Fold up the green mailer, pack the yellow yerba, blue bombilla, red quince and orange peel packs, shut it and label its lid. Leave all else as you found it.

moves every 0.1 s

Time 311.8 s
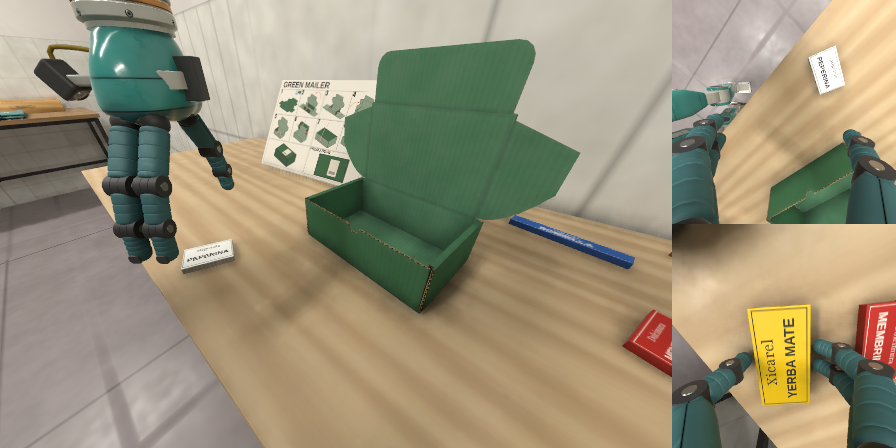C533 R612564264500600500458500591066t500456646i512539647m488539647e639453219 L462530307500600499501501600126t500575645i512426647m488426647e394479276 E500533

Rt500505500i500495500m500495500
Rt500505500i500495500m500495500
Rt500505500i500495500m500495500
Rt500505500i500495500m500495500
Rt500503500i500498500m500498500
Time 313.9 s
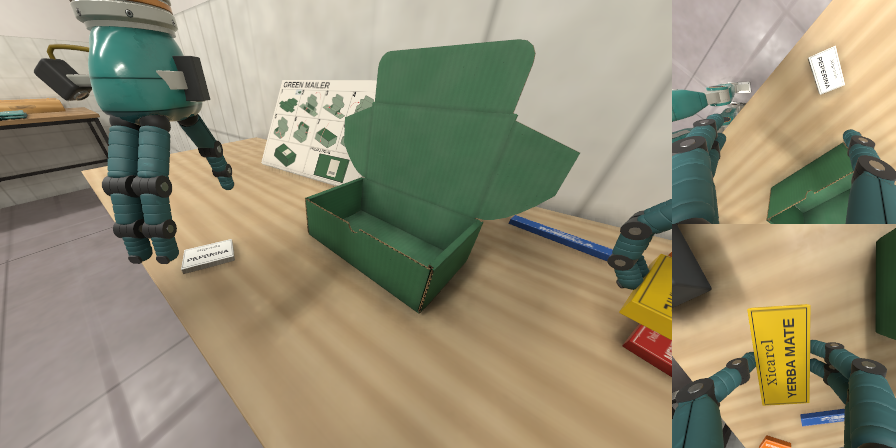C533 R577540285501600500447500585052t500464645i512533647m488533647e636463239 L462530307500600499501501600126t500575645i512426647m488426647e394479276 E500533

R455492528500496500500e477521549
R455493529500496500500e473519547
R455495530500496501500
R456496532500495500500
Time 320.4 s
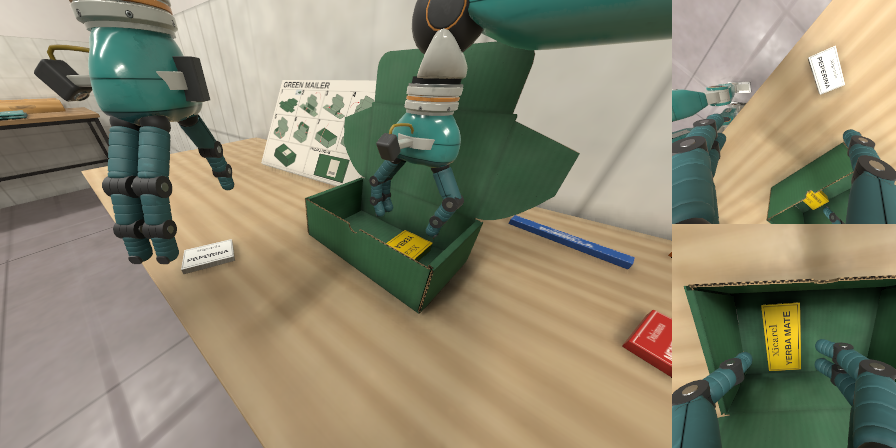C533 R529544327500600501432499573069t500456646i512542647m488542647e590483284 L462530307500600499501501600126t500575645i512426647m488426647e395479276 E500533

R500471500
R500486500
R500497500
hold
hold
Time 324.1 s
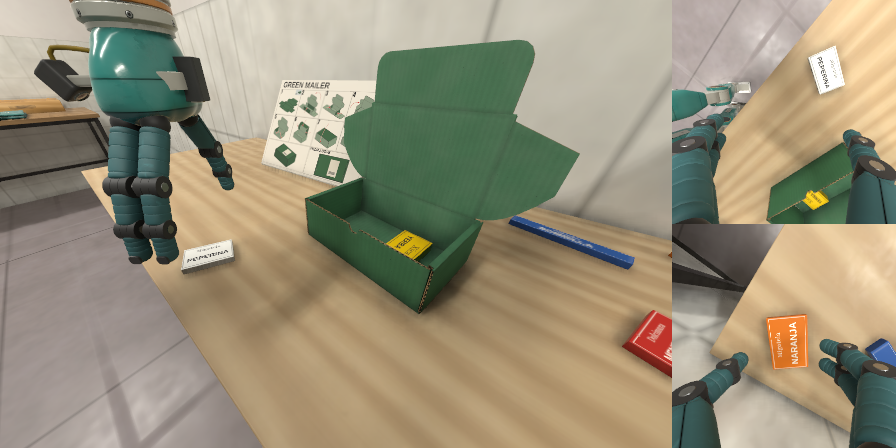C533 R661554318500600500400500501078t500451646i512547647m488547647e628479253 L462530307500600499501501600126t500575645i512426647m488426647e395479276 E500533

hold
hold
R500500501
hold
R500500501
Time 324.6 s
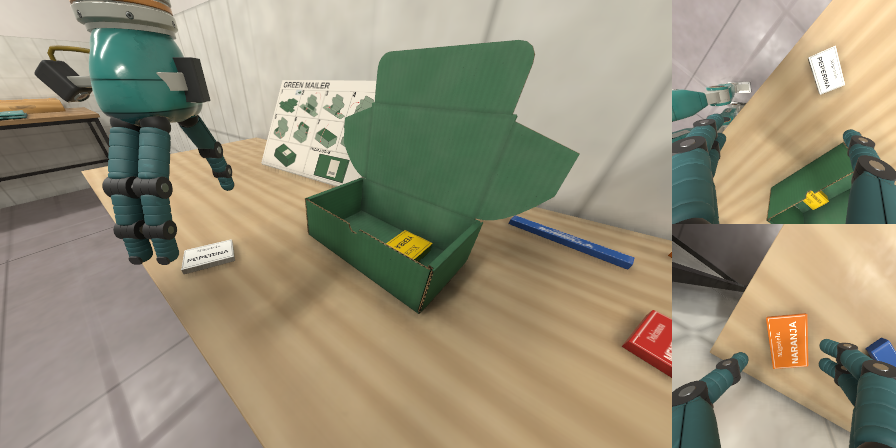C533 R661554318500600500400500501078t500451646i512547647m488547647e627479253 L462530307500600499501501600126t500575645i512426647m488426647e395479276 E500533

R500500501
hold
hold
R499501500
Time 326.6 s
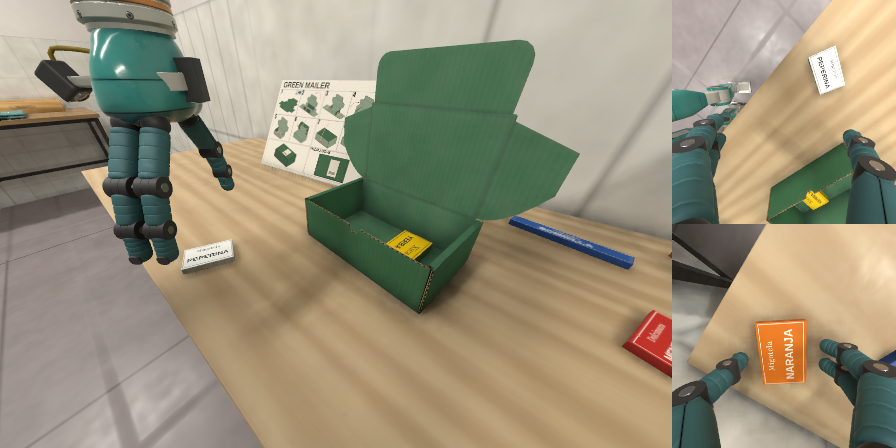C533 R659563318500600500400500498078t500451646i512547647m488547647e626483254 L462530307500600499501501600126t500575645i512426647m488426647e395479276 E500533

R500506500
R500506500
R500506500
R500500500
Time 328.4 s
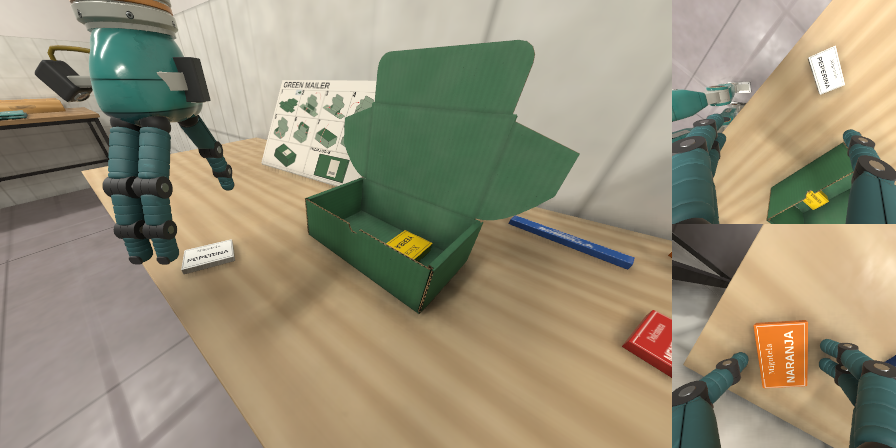C533 R659564318500600500400500498078t500451646i512547647m488547647e626484254 L462530307500600499501501600126t500575645i512426647m488426647e395479276 E500533

R500500499
hold
R500500500
hold
Rt500505500i500496500m500496500
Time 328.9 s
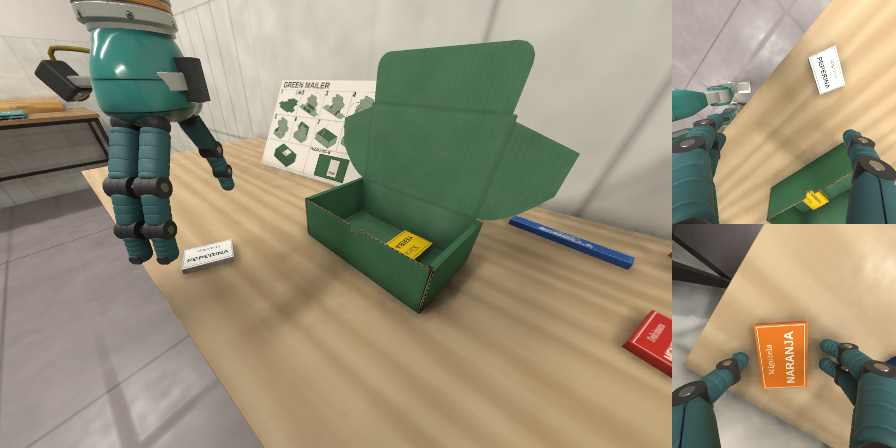C533 R659564318500600500400500498078t500452646i512547647m488547647e626484254 L462530307500600499501501600126t500575645i512426647m488426647e395479276 E500533

Rt500506500i500495500m500495500
Rm500495500
Rt500504500i500495500m500495500
Rt500504500i500495500m500495500
Rt500504500i500495500m500495500
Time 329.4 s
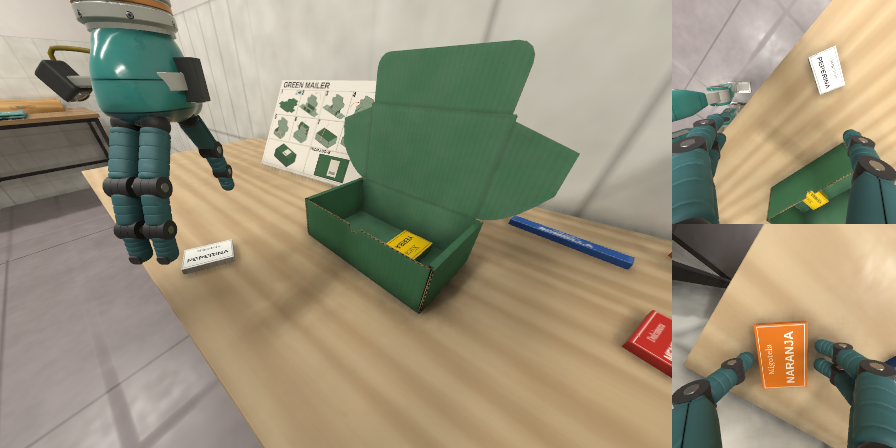C533 R659564318500600500400500498065t500459646i512541647m488540647e626484254 L462530307500600499501501600126t500575645i512426647m488426647e395479276 E500533

Rt500505500i500495500m500495500
Rt500505500i500495500m500495500
Rt500505500i500495500m500495500
Rt500505500i500495500m500495500
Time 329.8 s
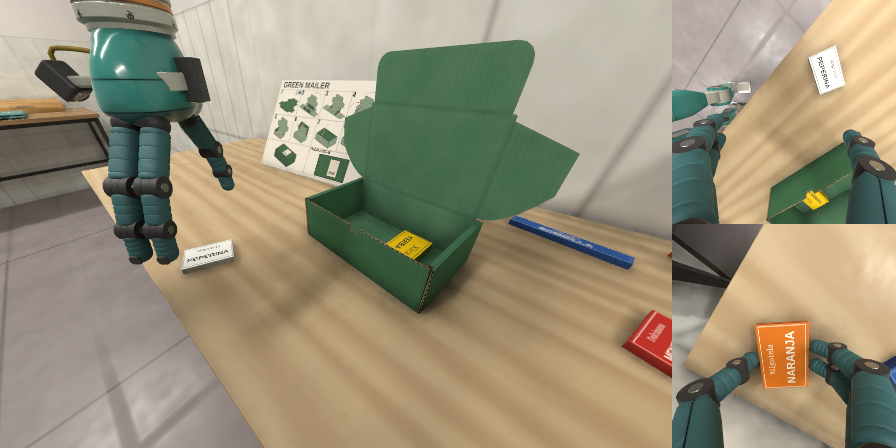C533 R659564318500600500400500498053t500464646i512535647m488535647e626484254 L462530307500600499501501600126t500575645i512426647m488426647e395479276 E500533

Rt500502500i500495500m500495500
Rt500503499i500498499m500498499
Rt500510498i500494499m500494499
Rt500517496i500489498m500489498
Rt500518496i500488498m500487498
Ri500486497m500486497
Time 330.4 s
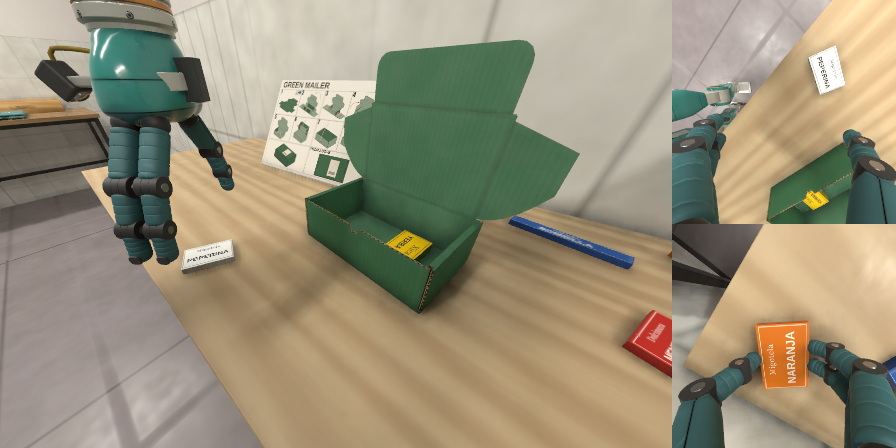C533 R659564318500600500400500498049t500467645i512533646m488533646e626484254 L462530307500600499501501600126t500575645i512426647m488426647e395479276 E500533

Rt500517496
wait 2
R500477500
R498456498500501501500
R491450489500505501500
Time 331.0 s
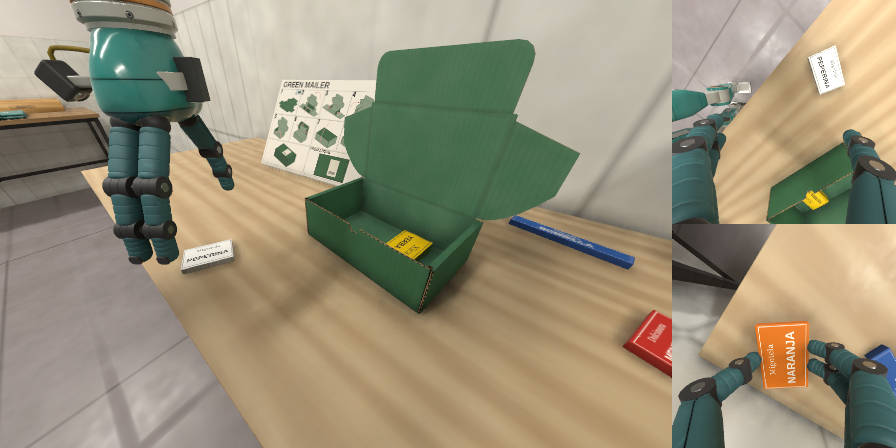C533 R658554317500600500400500499049t500467645i512533646m488533646e629479251 L462530307500600499501501600126t500575645i512426647m488426647e394479275 E500533

R480457480500509500500
R471464477499511500500
R463470477499511501500
R457477479499510501500
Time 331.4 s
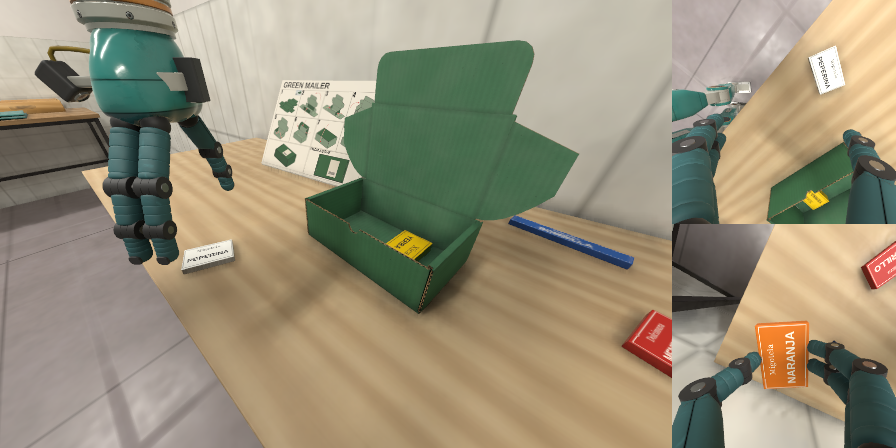C533 R649540310501600500401501511049t500467645i512533646m488533646e637465236 L462530307500600499501501600126t500575645i512426647m488426647e394479276 E500533

R454481481500509501500
R452485482500509501500
R450488484499509501500
R449490488499508502500e499490498
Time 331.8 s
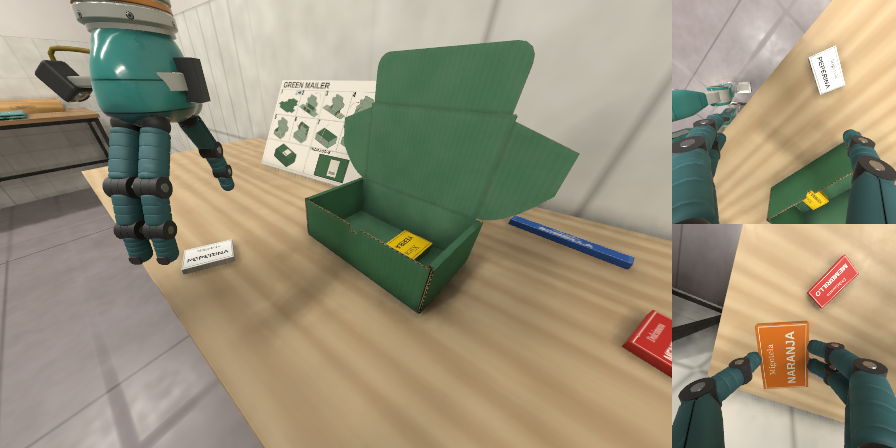C533 R626531301501600500404501527049t500467645i512533646m488533646e638457229 L462530307500600499501501600126t500575645i512426647m488426647e395479276 E500533

R448492490499507501500
R448494492500507501500
R447497494500507501500
R447497497499507501500
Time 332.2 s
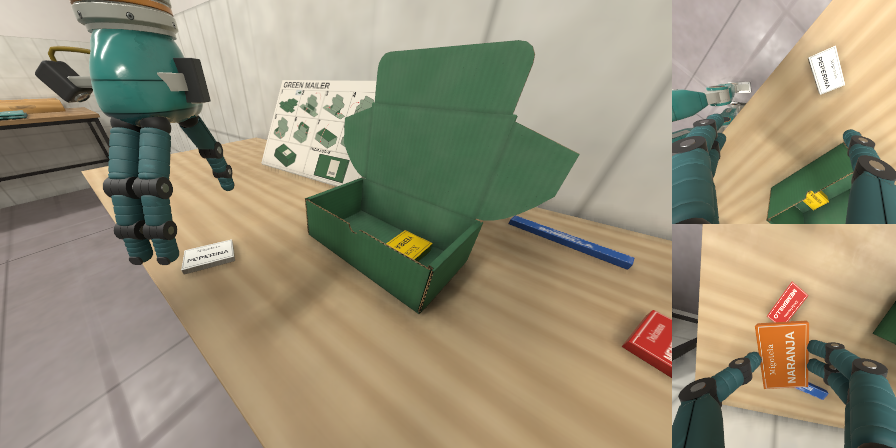C533 R603529297500600501407500537049t500467645i512533646m488533646e637457232 L462530307500600499501501600126t500575645i512426647m488426647e395479276 E500533

R447498499499507501500
R446500502500507501500
R447501504500507500500
R448502507499507500500e481518540
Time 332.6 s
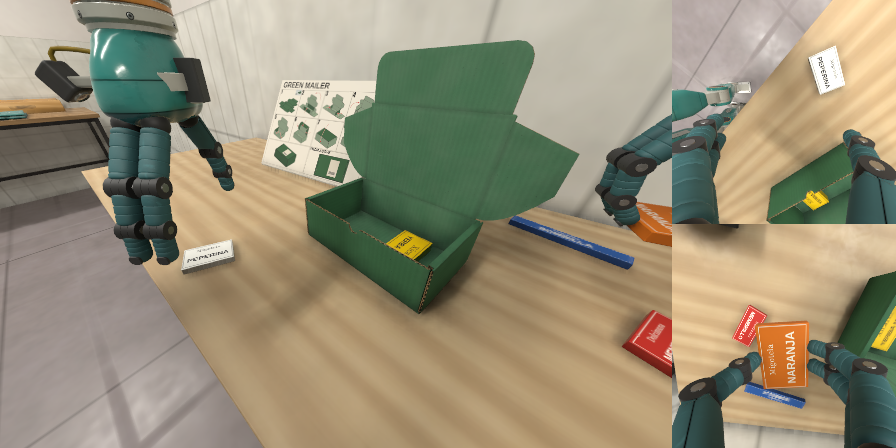C533 R580528298500600500412500547049t500467645i512533646m488533646e633465246 L462530307500600499501501600126t500575645i512426647m488426647e395479276 E500533

R448502510499507501500
R449503513500506501500
R450504515500506500500
R451505518500506500500
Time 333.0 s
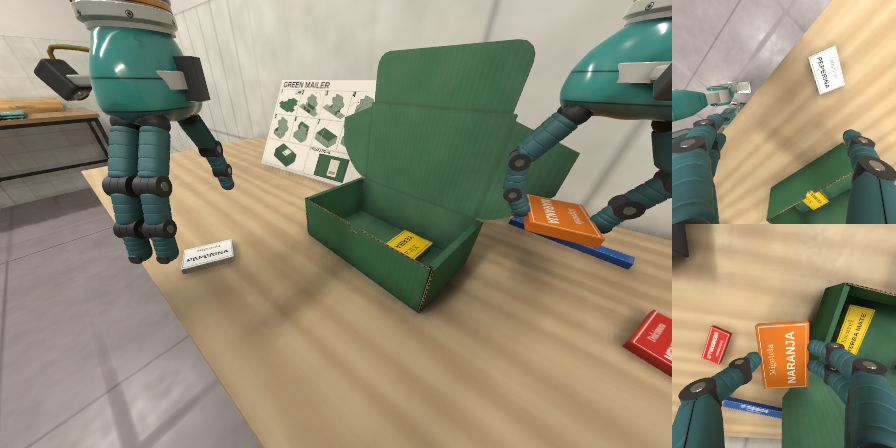C533 R557530303500600500417500555049t500467645i512533646m488533646e620472264 L462530307500600499501501600126t500575645i512426647m488426647e395479276 E500533

R452506522500507500500
R454506526500507500500
R457506530501506501500
R460507533501505501500
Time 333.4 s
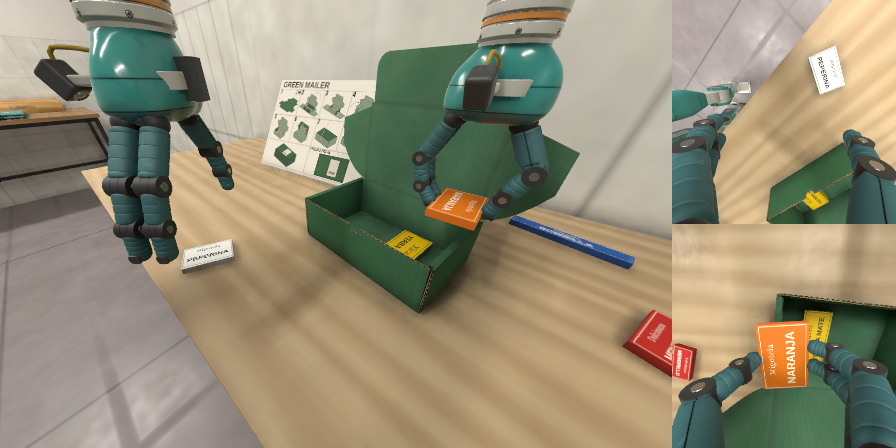C533 R537532315500600500423500563049t500467645i512533646m488533646e602478278 L462530307500600499501501600126t500575645i512426647m488426647e395479276 E500533

R463508536501506500500
R465508538500506500500
R467508541500505500500
R470508543501505501500
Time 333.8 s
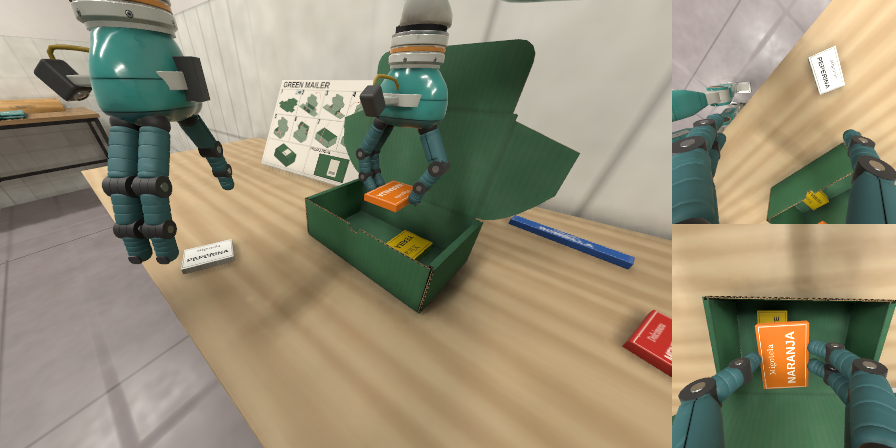C533 R522536331500600499428501570049t500467645i512533646m488533646e581480287 L462530307500600499501501600126t500575645i512426647m488426647e395479276 E500533

R474507541502505501500
R485504526501503500500
R495501510501501500500
hold
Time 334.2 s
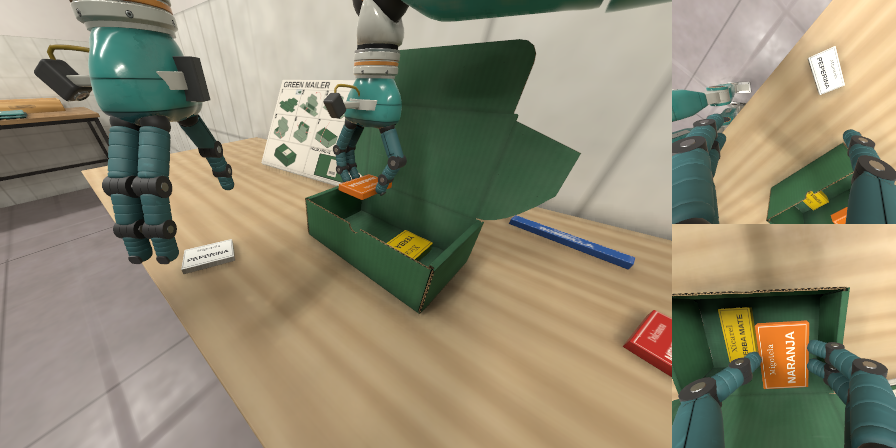C533 R514538343500600499432500573049t500467645i512533646m488533646e567479290 L462530307500600499501501600126t500575645i512426647m488426647e395479276 E500533

hold
hold
hold
R501514502
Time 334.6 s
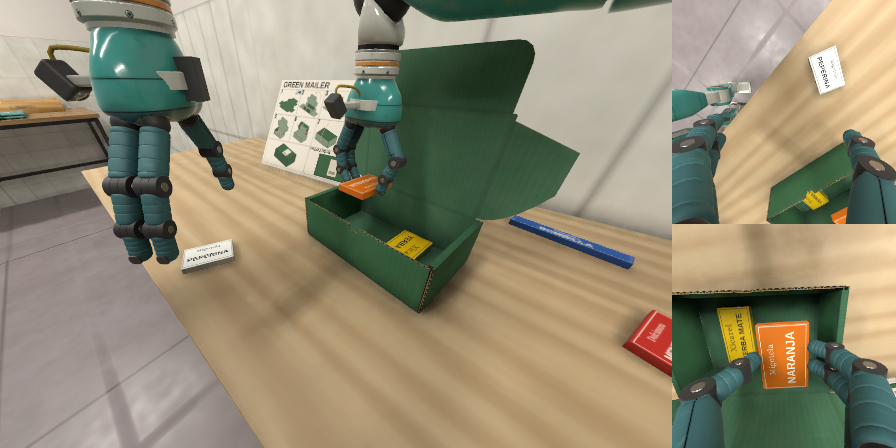C533 R514538343499600500432499573049t500467645i512533646m488533646e567479290 L462530307500600499501501600126t500575645i512426647m488426647e395479276 E500533

R502528503500500499500e494510498
R501535502e493513498
R500532501
R500534500
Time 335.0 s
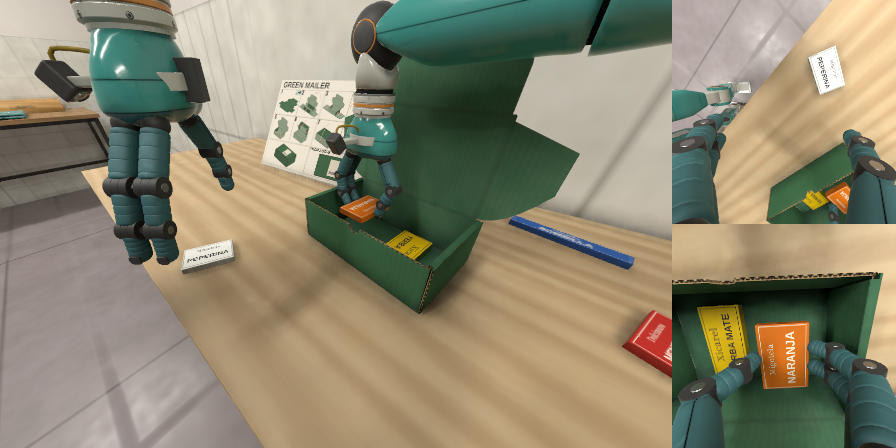C533 R515551343500600500432500573049t500467645i512533646m488533646e565485289 L462530307500600499501501600126t500575645i512426647m488426647e395479276 E500533

R500530500
R500519500
R500506500
hold
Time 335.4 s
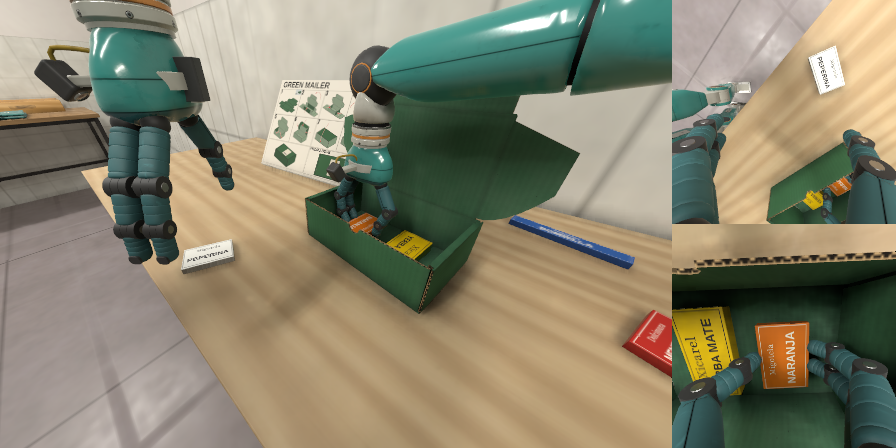C533 R515560344500600500432500573049t500467645i512533646m488533646e563489288 L462530307500600499501501600126t500575645i512426647m488426647e395479276 E500533

hold
hold
R500502500
R500504500
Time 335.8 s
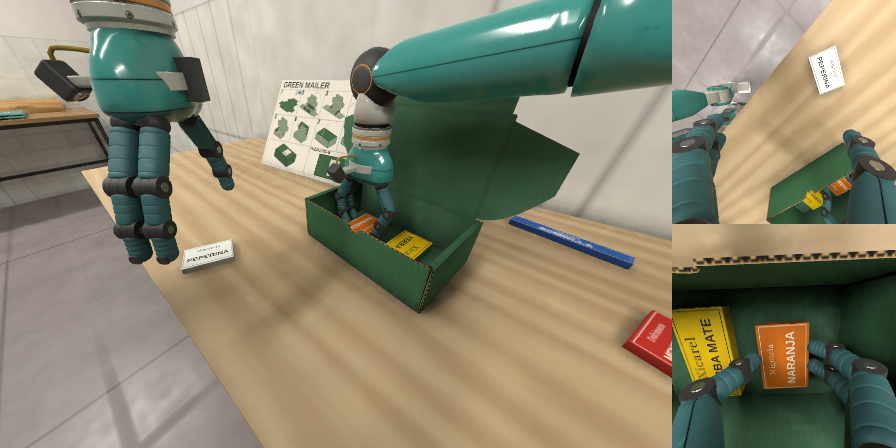C533 R515560344500600500432500573049t500467645i512533646m488533646e563490288 L462530307500600499501501600126t500575645i512426647m488426647e395479276 E500533

R500506500
R500506500
R500506500
R500505500
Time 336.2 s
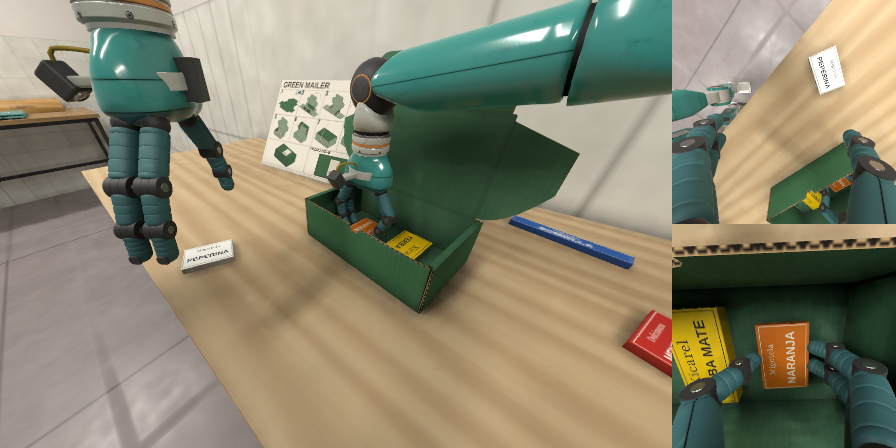C533 R515563343500600500432500573049t500467645i512533646m488533646e562491288 L462530307500600499501501600126t500575645i512426647m488426647e395479276 E500533

R499505500
R499505500
R500500500
hold
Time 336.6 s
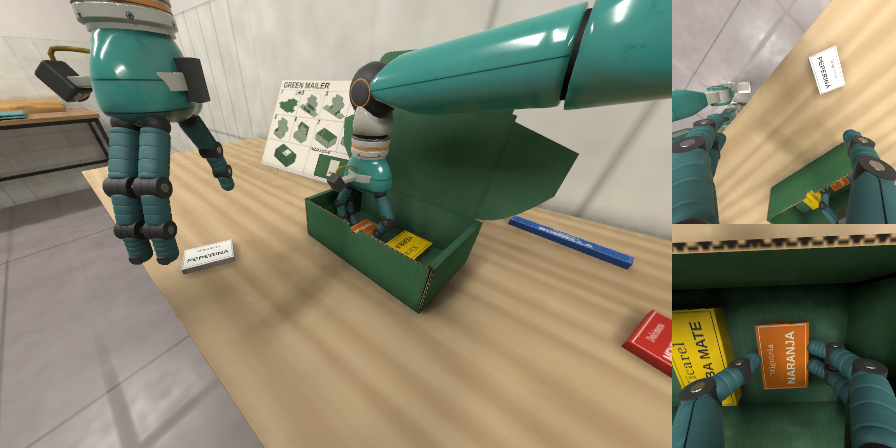C533 R515564343500600500432500573049t500467645i512533646m488533646e562492287 L462530307500600499501501600126t500575645i512426647m488426647e395479276 E500533

hold
hold
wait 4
R500499500
hold
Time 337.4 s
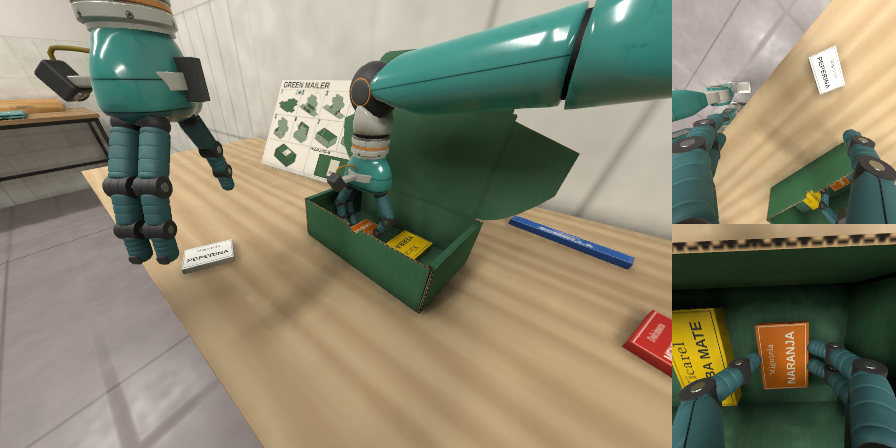C533 R515564343500600500432500573049t500467645i512533646m488533646e562491287 L462530307500600499501501600126t500575645i512426647m488426647e395479276 E500533

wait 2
Rt500509498i500493499m500493499
Rt500499500i500499500m500499500
Rt500499500i500501500m500501500
Rt500498500i500503500m500503500
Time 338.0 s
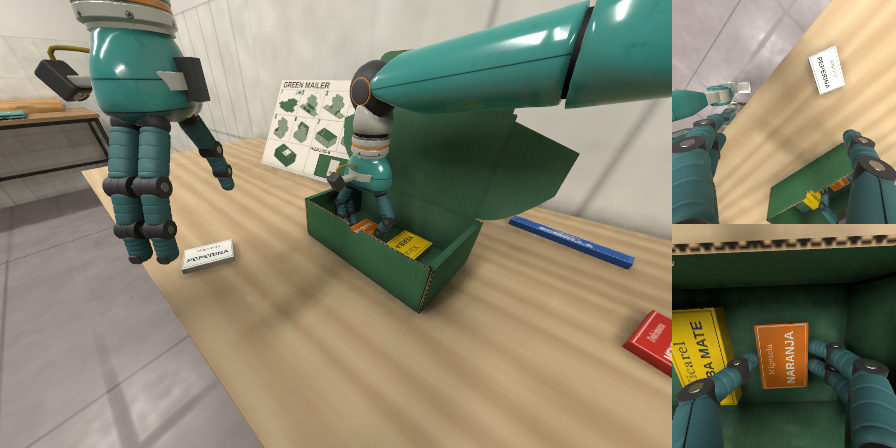C533 R515563343500600500432500573053t500464645i512534646m488534646e562491287 L462530307500600499501501600126t500575645i512426647m488426647e395479276 E500533

Rt500497500i500504500m500504500
Rt500494500i500507500m500507500
hold
Ri500504500m500504500
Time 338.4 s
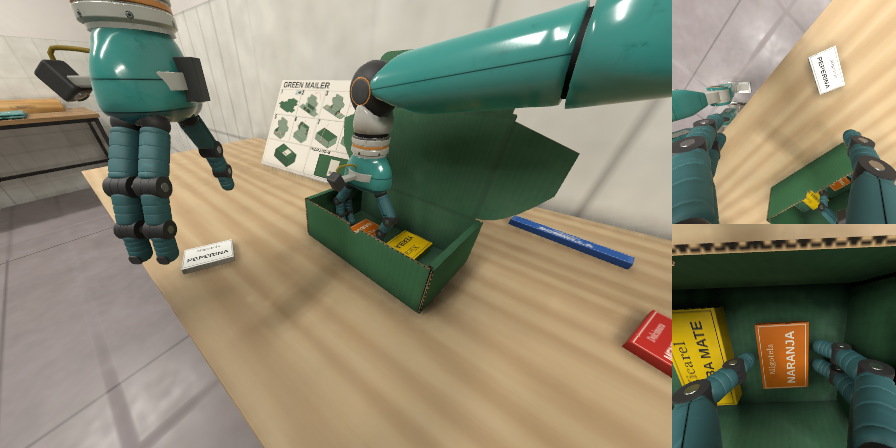C533 R515563343500600500432500573064t500459645i512540646m488540646e562491287 L462530307500600499501501600126t500575645i512426647m488426647e395479276 E500533

hold
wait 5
R500492500
R500476500
R500465501
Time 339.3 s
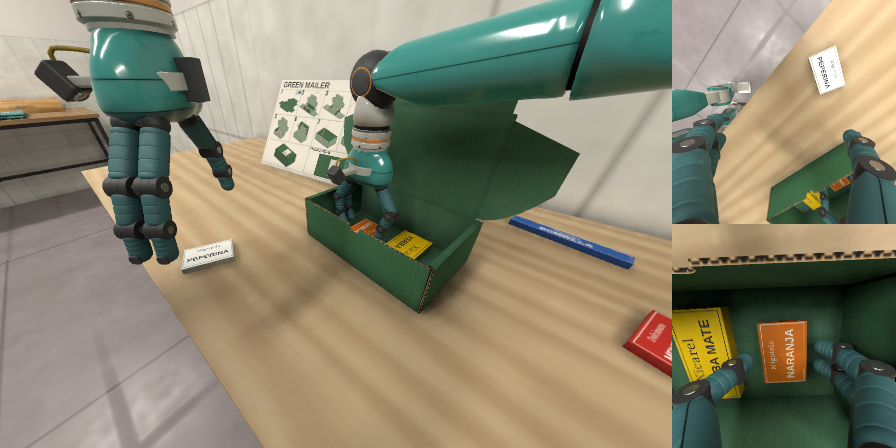C533 R515559343500600500432500573065t500458645i512541646m488541646e563489288 L462530307500600499501501600126t500575645i512426647m488426647e395479276 E500533

R501462500
R500463499
R500462500
R500472500
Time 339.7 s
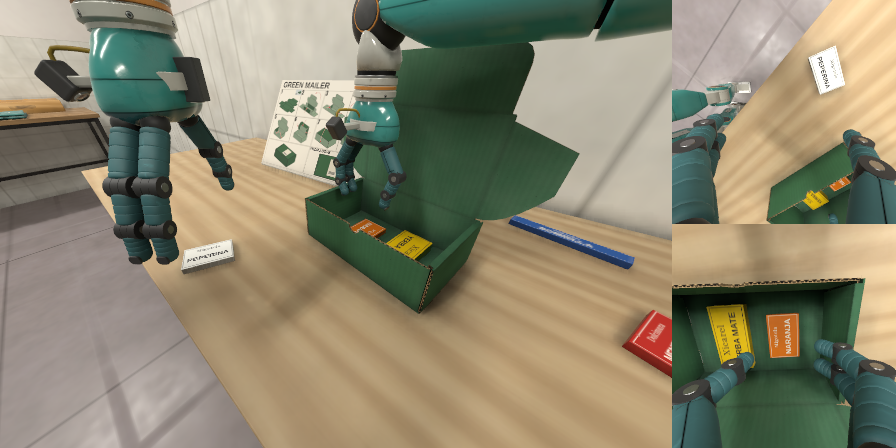C533 R515544344500600500432500573065t500458645i512541646m488541646e566482290 L462530307500600499501501600126t500575645i512426647m488426647e395479276 E500533

R500487500
hold
R500500500
hold
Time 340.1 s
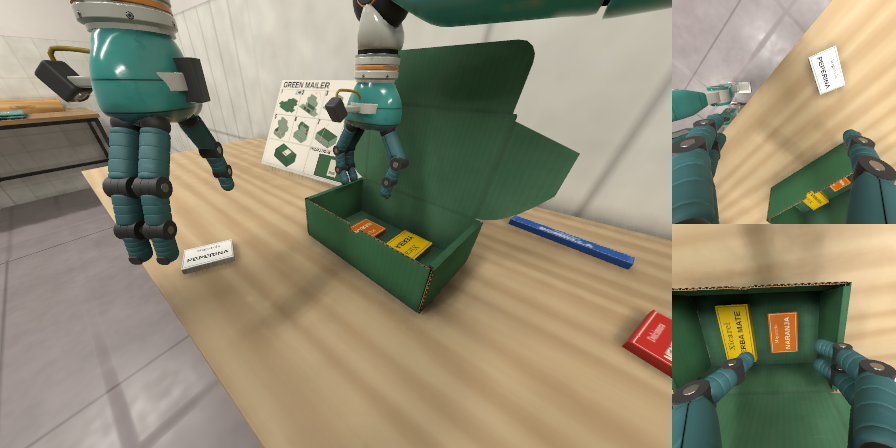C533 R515539344500600500432500573065t500458645i512541646m488541646e566480290 L462530307500600499501501600126t500575645i512426647m488426647e395479276 E500533

R506499490500501500500t500498500i500502500m500502500
R517496472500503500500e537501494
R527495460500504500500m500501500e551501490
R531495458500504500500
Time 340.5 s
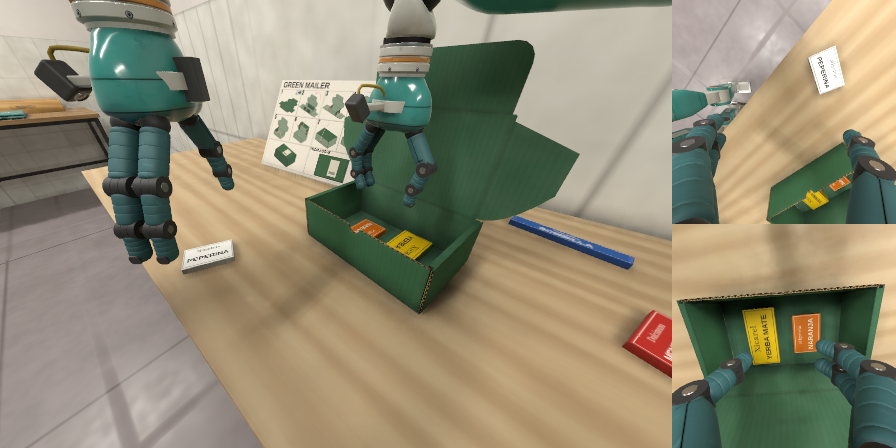C533 R523537331500600501435499576069t500456645i512542646m488542646e580480288 L462530307500600499501501600126t500575645i512426647m488426647e394479276 E500533

R533497459499504500500
R534496462499503500500
R537497464499503500500
R540498466499504500500
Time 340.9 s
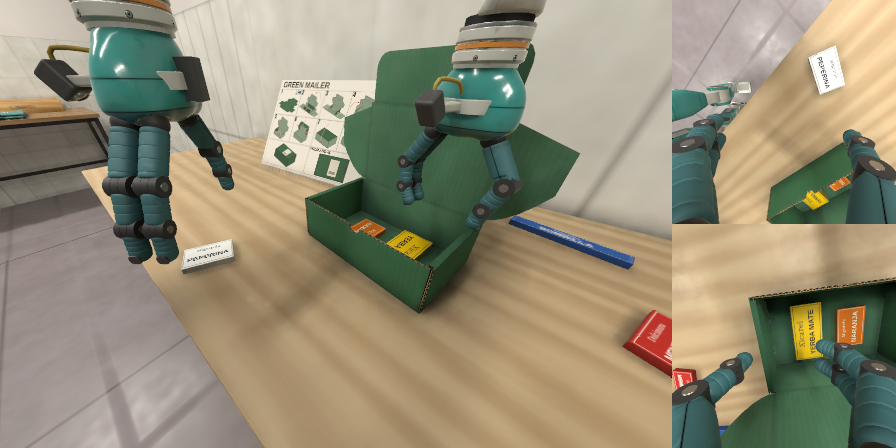C533 R536536316500600501438499579069t500456645i512543646m488542646e600481279 L462530307500600499501501600126t500575645i512426647m488426647e395479276 E500533

R542499468499504500500
R542501469499504500500
R543503472499504500500
R545504475499504500500e537486462
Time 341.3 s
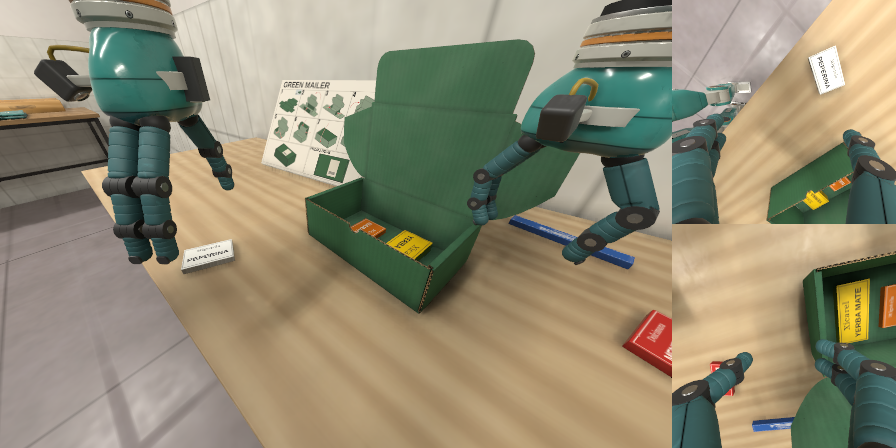C533 R557536302500600501444499583069t500456645i512543646m488542646e619479265 L462530307500600499501501600126t500575645i512426647m488426647e394479276 E500533

R546505477499504500500
R546507478499504500500
R547510480499504500500
R547512483500504500500
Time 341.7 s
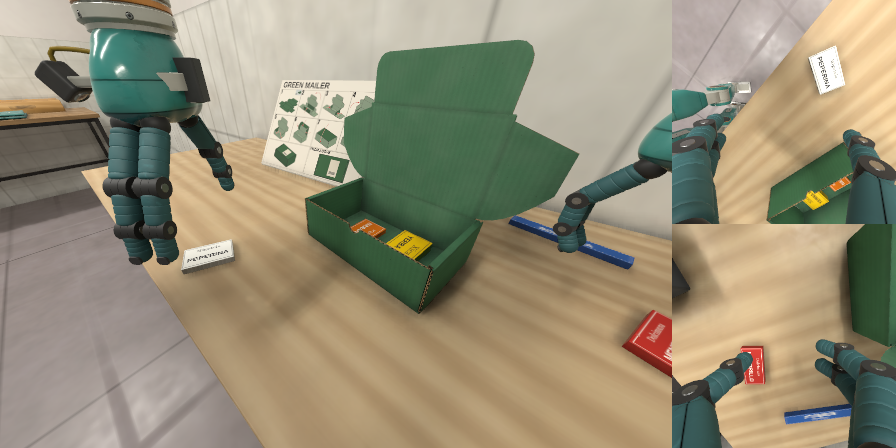C533 R578540292500600500449500586069t500456645i512543646m488542646e632471246 L462530307500600499501501600126t500575645i512426647m488426647e394479276 E500533

R547515486500504500500
R547517488500504500500
R542522491500503500500
R532530494500503500500
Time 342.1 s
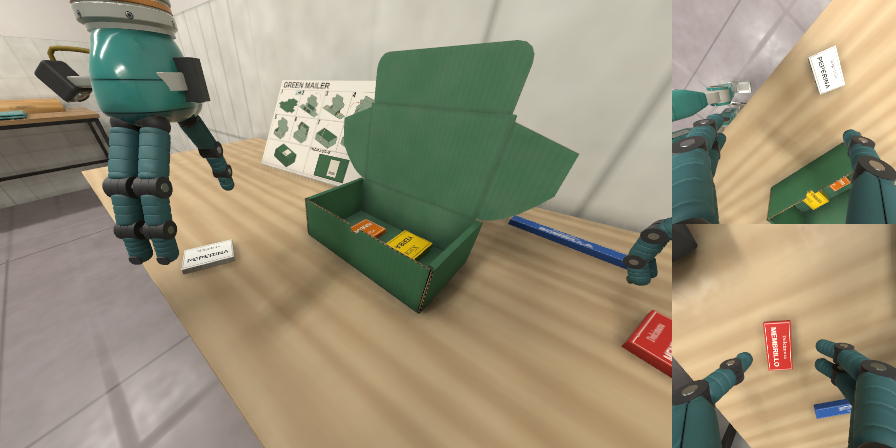C533 R596548287499600500454500589069t500456645i512543646m488542646e638464232 L462530307500600499501501600126t500575645i512426647m488426647e394479276 E500533

R519528497
R508514499
hold
R500500500
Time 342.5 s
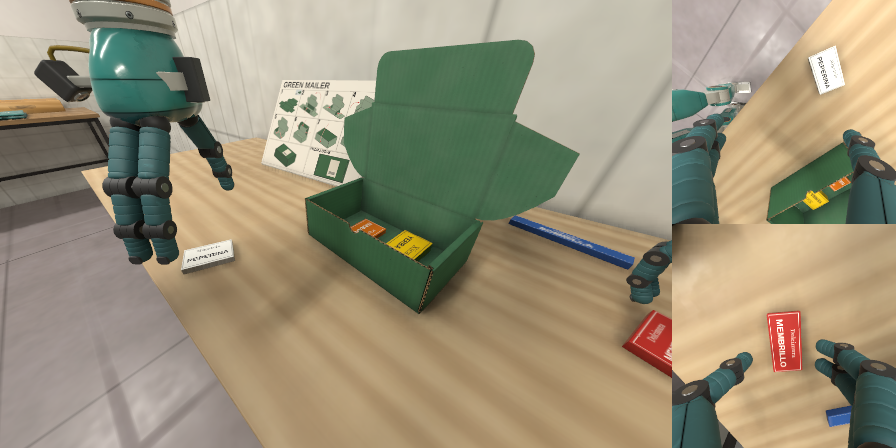C533 R600554287499600500455500589069t500456645i512543646m488542646e638466230 L462530307500600499501501600126t500575645i512426647m488426647e395479276 E500533

hold
R500501500
R499503501
R499504502500499499500
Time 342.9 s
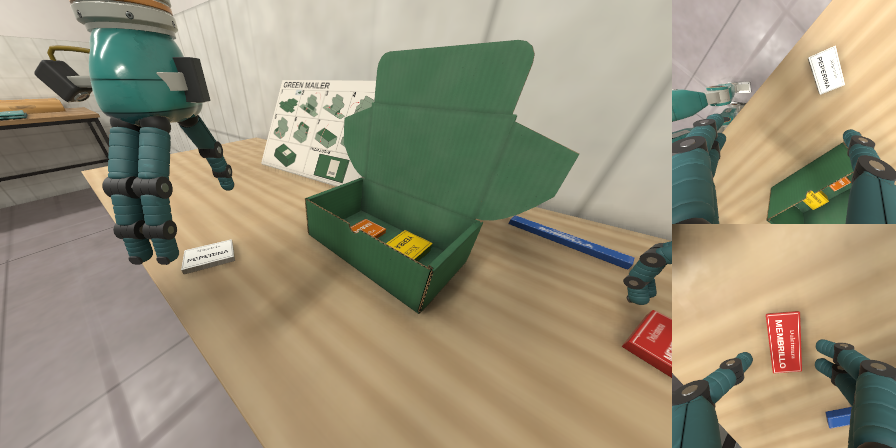C533 R600555287500600500454500589069t500456645i512543646m488542646e638466231 L462530307500600499501501600126t500575645i512426647m488426647e395479276 E500533

R499504502
R499504502500499500500
R500505502500499500500
R500505501
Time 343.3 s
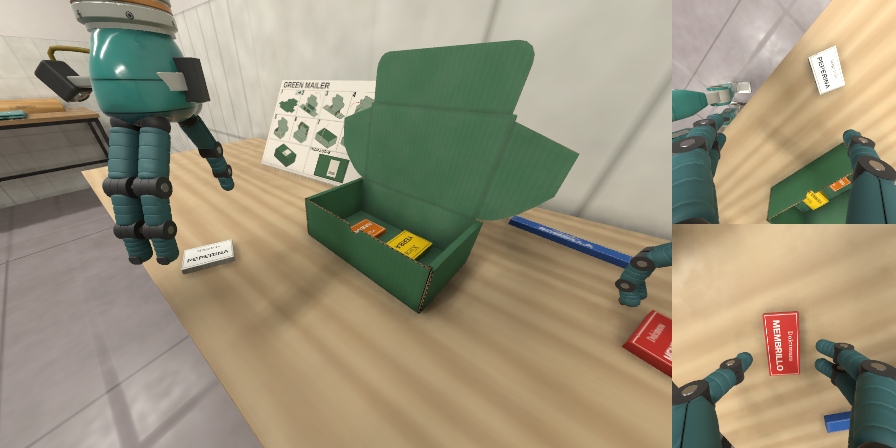C533 R600557288500600500453500588069t500456645i512543646m488542646e638468232 L462530307500600499501501600126t500575645i512426647m488426647e395479276 E500533

R500505500
R500505500
R500506500
R500506500
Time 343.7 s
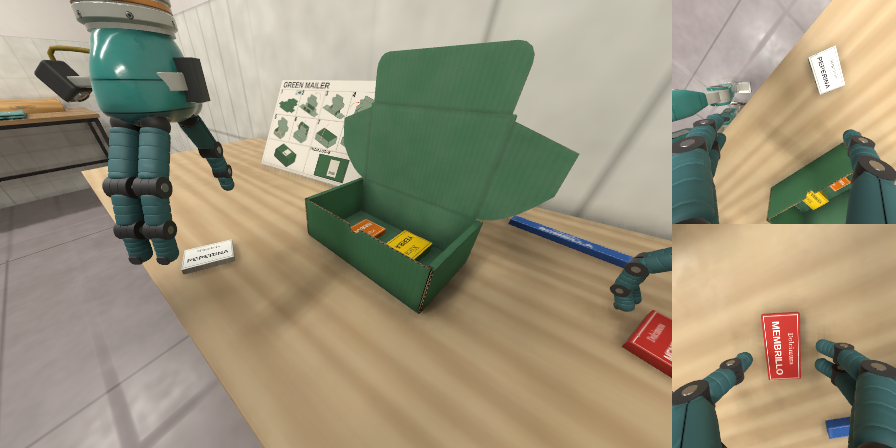C533 R600559288500600500453500588069t500456645i512543646m488542646e638470232 L462530307500600499501501600126t500575645i512426647m488426647e395479276 E500533

R500505500
R500505500
R500506500
R500506500
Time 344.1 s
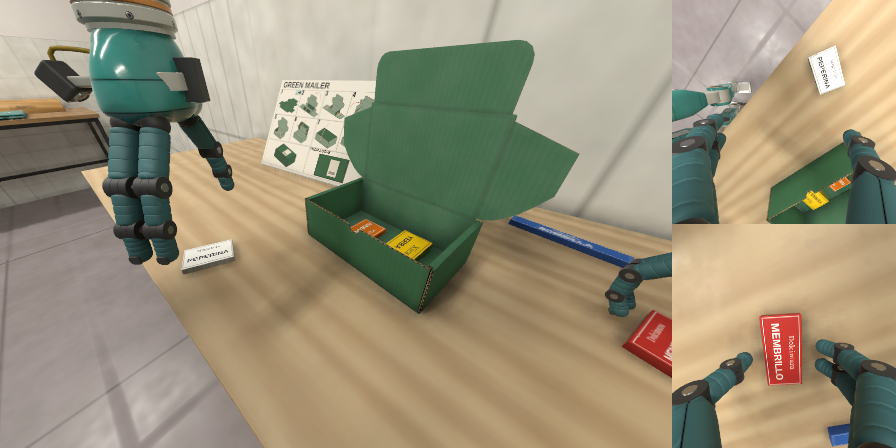C533 R600562288500600500453500588069t500456645i512543646m488542646e638471233 L462530307500600499501501600126t500575645i512426647m488426647e395479276 E500533

R500505500
R500505500
R500506500
R500506500e499501503
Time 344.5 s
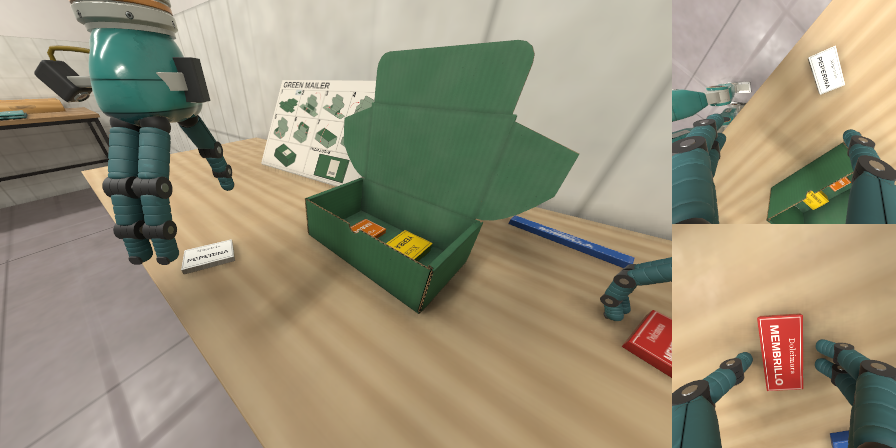C533 R600564288500600500453500588069t500456645i512543646m488542646e638473233 L462530307500600499501501600126t500575645i512426647m488426647e395479276 E500533

R500505500
R500500500
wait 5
R500499500
hold
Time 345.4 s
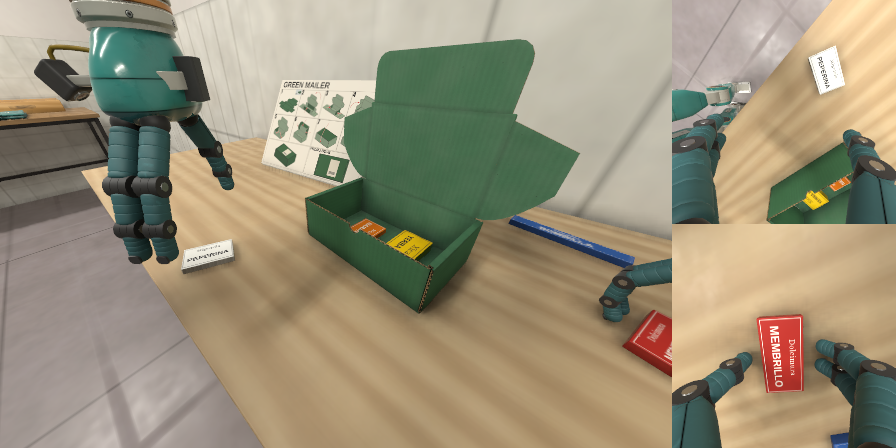C533 R599564288500600500453500588069t500456645i512543646m488542646e638472233 L462530307500600499501501600126t500575645i512426647m488426647e395479276 E500533

hold
hold
Rt500505500i500495500m500495500
hold
Rt500505500i500495500m500495500
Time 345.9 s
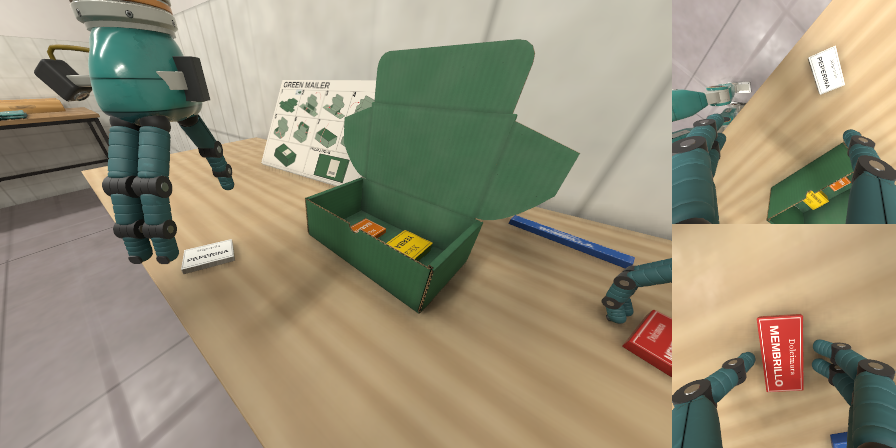C533 R599564288500600500453500588061t500460645i512539646m488538646e638472233 L462530307500600499501501600126t500575645i512426647m488426647e394479276 E500533

Rt500505500i500495500m500495500
Rt500505500i500495500m500495500
Rt500505500i500495500m500495500
Rt500505500i500495500m500495500
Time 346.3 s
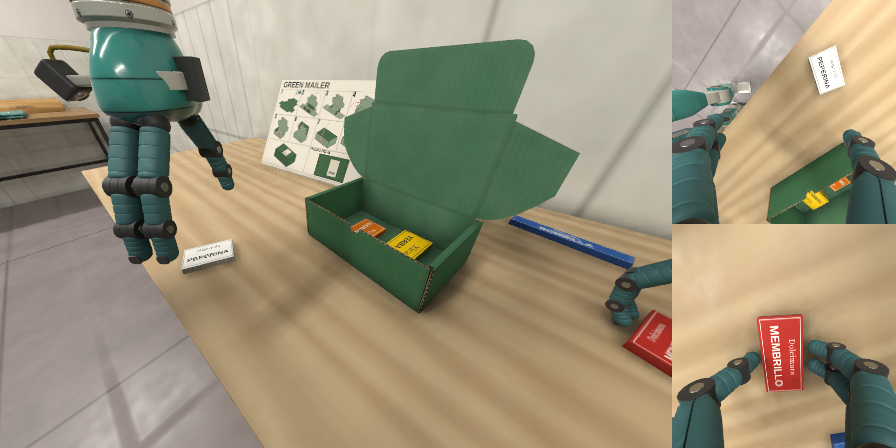C533 R599564288500600500453500588050t500466645i512534647m488533646e638472233 L462530307500600499501501600126t500575645i512426647m488426647e394479276 E500533

Rt500505500i500495500m500495500
Rt500505500i500495500m500495500
Rt500505500i500495500m500495500
Rt500501500i500495500m500499500
Rt500503499i500498499m500498499
Rt500510497i500494498m500493498
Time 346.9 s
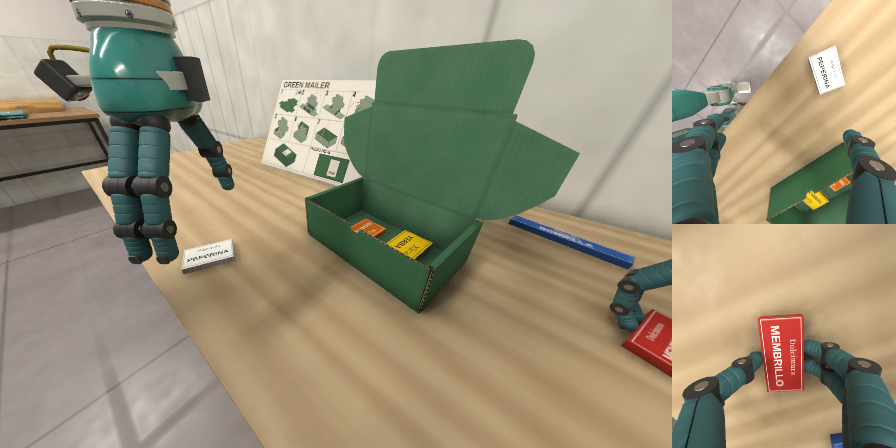C533 R599564288500600500453500588042t500469646i512528647m488529647e638472233 L462530307500600499501501600126t500575645i512426647m488426647e395479276 E500533

Rt500516495i500490497m500489497
Rt500517495i500488497m500488497
Rm500487497
hold
Ri500487497
hold
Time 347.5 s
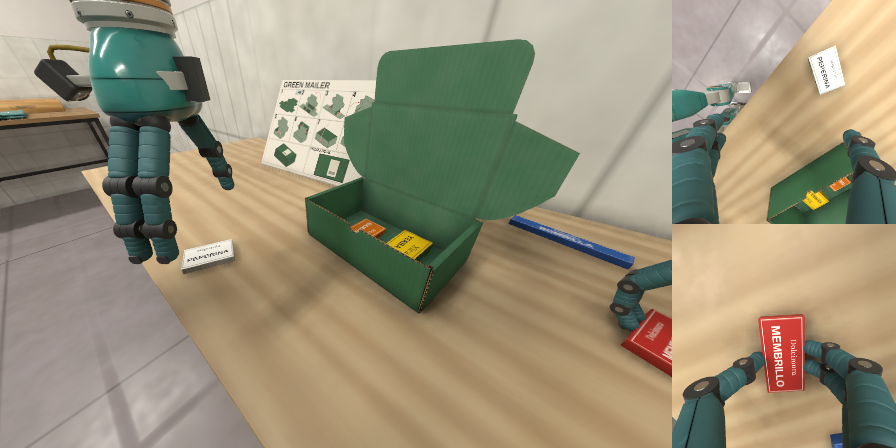C533 R599564288500600500453500588040t500471645i512528646m488528646e638472233 L462530307500600499501501600126t500575645i512426647m488426647e395479276 E500533

R499487500
R499466500
R488456500500498500500
R470462500500496500500
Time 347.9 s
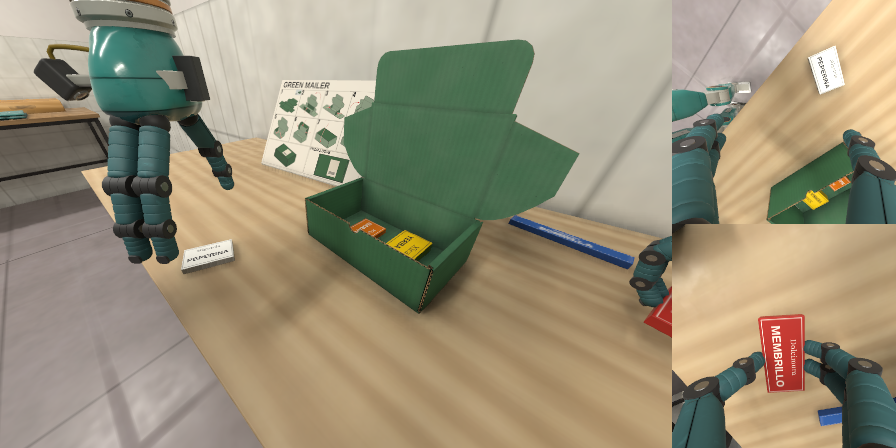C533 R596550288501600500451500587039t500471645i512528646m488528646e638466232 L462530307500600499501501600126t500575645i512426647m488426647e394479276 E500533

R457471504500496500500
R452478510499496500500
R451483515499495500500
R451487519500495500500
